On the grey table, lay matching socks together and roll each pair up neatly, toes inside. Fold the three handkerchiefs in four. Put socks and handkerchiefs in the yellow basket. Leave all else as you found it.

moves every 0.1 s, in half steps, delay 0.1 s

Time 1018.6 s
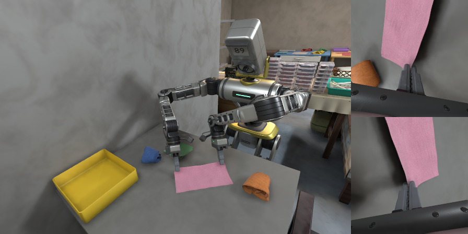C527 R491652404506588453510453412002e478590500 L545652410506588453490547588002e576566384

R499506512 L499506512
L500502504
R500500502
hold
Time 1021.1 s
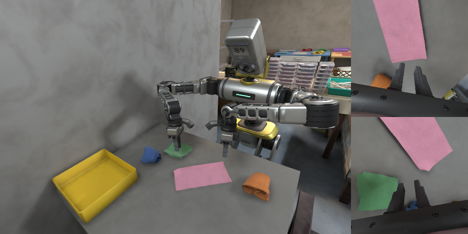C527 R493633423502599486465488407022e477579501 L548633404492599491534511593022e604563363

R513496513509522491500 L501494446514524501500
R515496514511522493500 L495496449512524501500
R515498514509522493500 L490498455512524501500
R513500511505524492500 L483500464508524501500
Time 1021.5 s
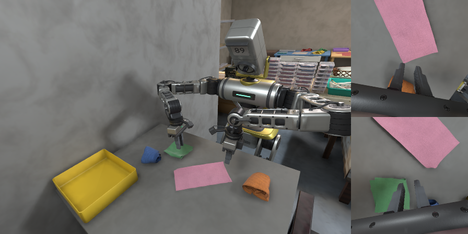C527 R496632425506600492450497414022e477577500 L547632393491600503550502586022e615567358

R513502509501526494500 L479500470506526501500
R515500508498526496500 L475500471504526502500
R515500508498526498500 L475500469502526502500
R518500506498526498500 L475500469502526502500e488502503
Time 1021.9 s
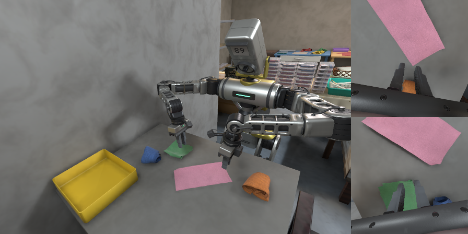C527 R499632427509599491434499425022e477578502 L543632386491599509565499576022e616570358

R520500506496526498500 L475502471502528502500
R520500504496526498500 L473502471504528504500
R520502502496526498500 L471502469504526504500
R522504502498526498500e500496504 L469502469502526502500
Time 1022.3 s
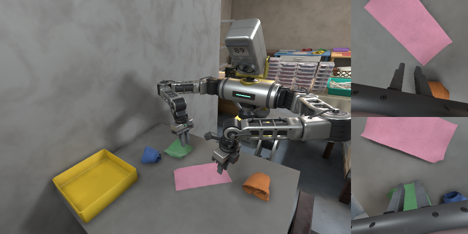C527 R503632429508599487421499439022e477578504 L537632379491599513579499561022e613572358

R522502502498526498500e500494502 L469502471502526502500
R522502500496526498500e500498502 L467504471502526502500
R522504498496524496500 L469504471502526502500
R516504500498518496500 L476504480502520502500
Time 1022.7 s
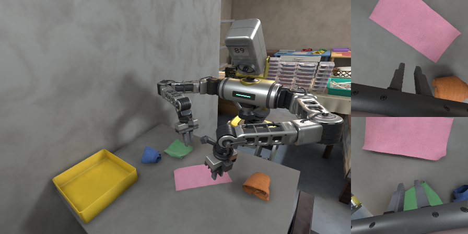C527 R508633429507598484410499456022e477578505 L530633373493598517590499544022e607574360

R510502501500512498500 L483502486502512502500
R506502501500506500500
hold
hold
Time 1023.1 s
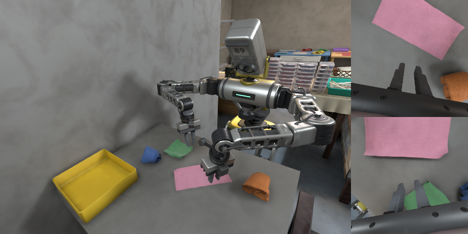C527 R510633429507598483407500463022e477578504 L527633370493598519593500537022e603576361

hold
R503500492500502500540 L498502504500502500540
R506502484500504500540 L493504511500504500540
R511508473500508500540 L488510523500508500540
R516514463500510500525 L483514532498510500519
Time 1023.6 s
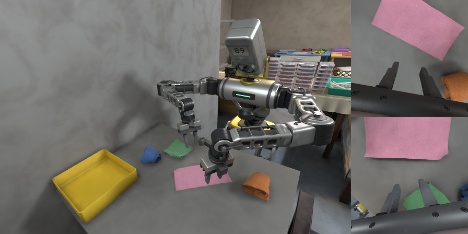C527 R511633428506598483407500464040e477578502 L527633371493598519593500536046e603576362

R518518460500512500500 L483516534498512500500
R518518462498512500500 L483518532500512500500
R515520465498512500500 L485522529500512500500e477506512
R513522469500512500500e508504465 L487524525500512500500e481506510
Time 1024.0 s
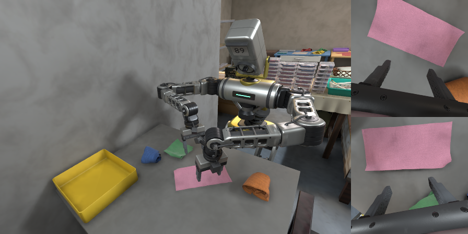C527 R514637419505598482404500472080e478580493 L523637378495598518596500528080e598578364

R511524473500514500500 L488524523500512502500e483512508
R508526477498514500500 L490526519500512502500e483512508
R506528482500512500500 L494528518500514500500
R503528486500510500500 L495528514500512500500
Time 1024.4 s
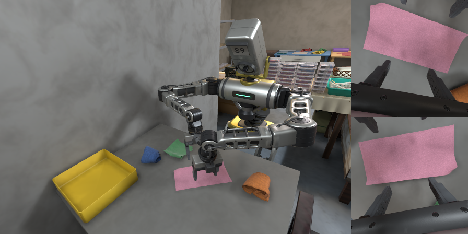C527 R517642413503598481402500482080e479581486 L521642383496598519598500519080e594580366

R503530488 L497530510
R503534490 L499534508500502500500
R503538494 L499538506
R500538496 L500540504
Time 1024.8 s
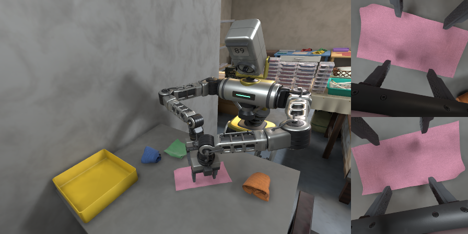C527 R517649410503598481401500486080e481585483 L520649386497598519599500513080e592584367

R498530498 L500530502
R500518498 L500520502
hold
R500504500
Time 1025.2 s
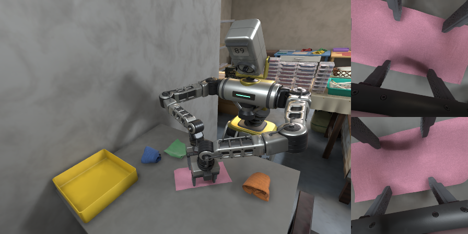C527 R517655410503598481401500486080e481588482 L520655386497598519599500513080e592587368

hold
R500500500500502500500
L500500500
hold
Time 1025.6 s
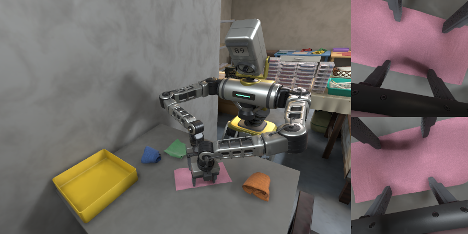C527 R517656410502598481401500487080e481589482 L520656386497598519599500513080e592588368

hold
hold
R500504500 L500504502
R500508498 L500510502
R500512498 L500512502
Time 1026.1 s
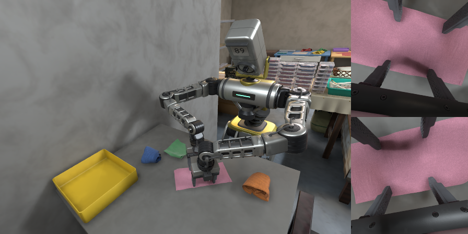C527 R518656410502598481401500487080e481589482 L520656386497598519599500513080e591588368

R500512498 L500514502
L500512502
hold
R498510500
L500510502
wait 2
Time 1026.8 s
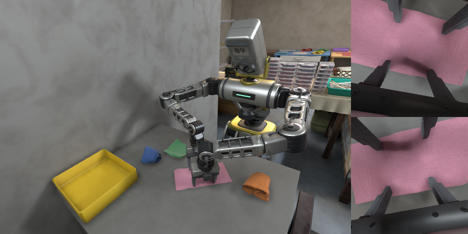C527 R518656409502598481401500487080e481589482 L520656387497598518599500513080e591588368

hold
R498508500500500500495 L500510502500500500495
hold
R500508502500500500495 L500508500502500500495
hold
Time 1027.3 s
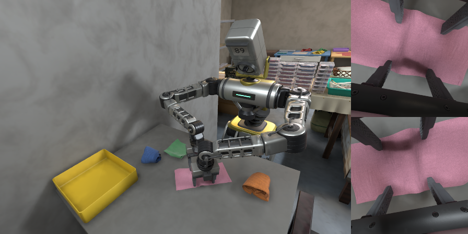C527 R518656409502598481401500487071e481589482 L520656387498598518599500513070e591588368

R498508502502500500495 L502508500500500500495
hold
R498508502500500500495 L500508500500500500495
hold
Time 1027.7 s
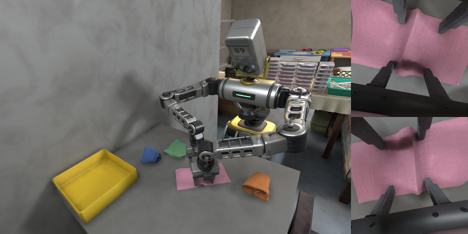C527 R518656409502598481401500487061e481589482 L520656387498598518599500513060e591588368

R500510502502500500495 L500508500502500500495
hold
R500508502502500500495 L500508500500500500495
hold
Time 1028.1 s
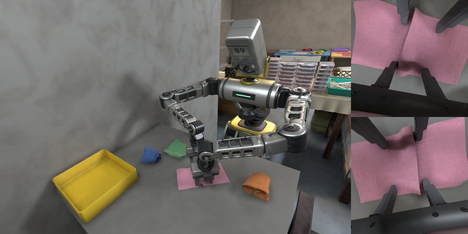C527 R518656409502598481401500487056e481589482 L520656387497598519599500513056e591588368

R498508502500500500495 L500508500500500500495
hold
R498510502500500500495 L500508500500500500495
hold
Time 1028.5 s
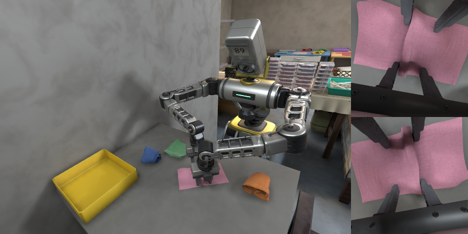C527 R518656409503598480401500486046e481589482 L520656387497598518599500513046e591588368

R500508502502502500495 L500508500500500500495
hold
R498510500502500500495 L500508500500500500495
hold
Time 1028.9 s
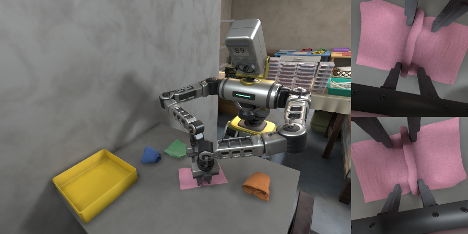C527 R518656409502598481401500487032e481589482 L520656387497598518599500513032e591588368

R498508502500500500495 L500508500502500500495
hold
R500508502502500500495 L502508500500500500495
R500510502
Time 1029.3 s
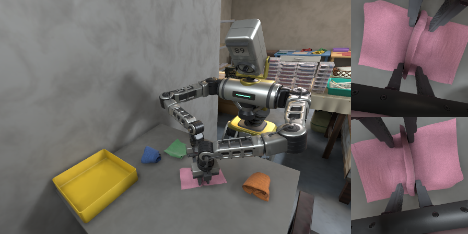C527 R518656409502598480401500487027e481589482 L520656387497598519599500513027e591588368

R500510502502500500495 L500508500500500500495
hold
R498508502500500500495 L500508500500500500495
hold
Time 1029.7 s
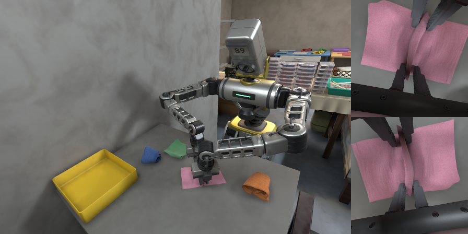C527 R518656409502598481401500487014e481589482 L520656387497598518599501513013e591588368

R498510502502500500496 L500508500500500500496
hold
R498510502502500500497 L500508500500500498497
R498508502
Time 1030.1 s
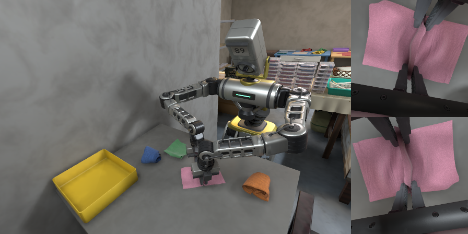C527 R518656409502598481401499486005e481589482 L520656387497598518599501513007e591588368

R498508502500500500497
hold
R500510502 L500508500500500500497
hold
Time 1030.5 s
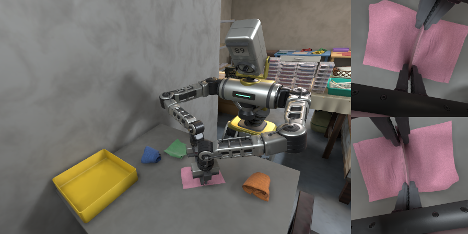C527 R518656409502598480401499486003e481589482 L520656387498598518599500513007e591588368

hold
R500508502502500498504 L500510498
hold
L500510500500500500504
R500510502
L500510498
L500508498
R500508502
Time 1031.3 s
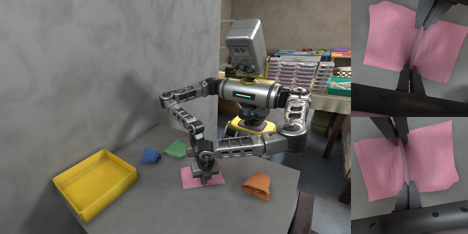C527 R518656409502598480401500486003e481589482 L520655387498598518599500513005e591588368

hold
L500512498500500500504
R500510502
L500510498
hold
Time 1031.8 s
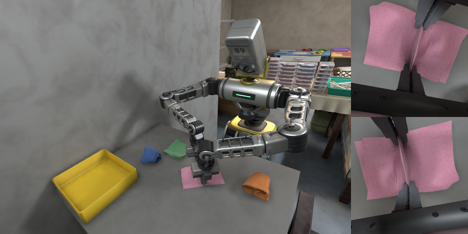C527 R518656409502598480401500486003e481589482 L520655387497598519599500513003e592588368

hold
R500508502 L500508498
hold
hold
R500510502
hold
hold
R500508502 L500510498
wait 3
R500506502 L500506498
R500500502 L500502498
R500492502 L500494498
R500482502 L500484498
R500476502500502500500 L500476498
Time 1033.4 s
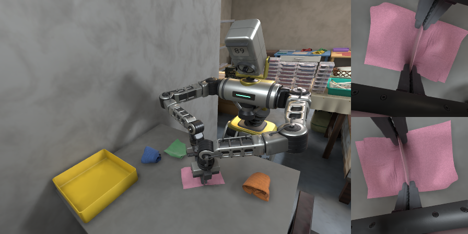C527 R518655409503598481401500486003e481589482 L520654387498598519599500513003e592587368

R500474502 L500476498
R500476502502500500500 L498478498
R500476502 L500478498
R500476500 L500476498
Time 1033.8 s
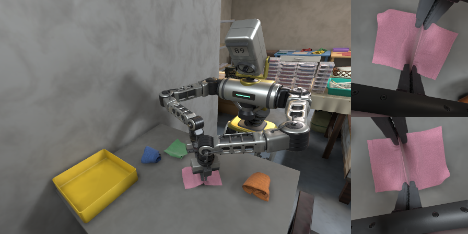C527 R518649410502598481401500487003e481587482 L520649387497598519599500513003e592585367

R500478502 L500478498
R500484502 L500484498
R498490500 L500490498
hold
